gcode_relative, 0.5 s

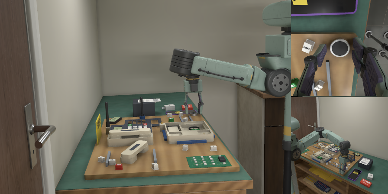R 491 -334 39, 0 0 -100, -100 0 0, 51. Base. Camera 745 1412 436, -1 -98 -18, -100 2 -5

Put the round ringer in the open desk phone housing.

G91 G1 X0.0 Y0.0 Z0.0 A0.0 B0.0 C0.0 S33.3
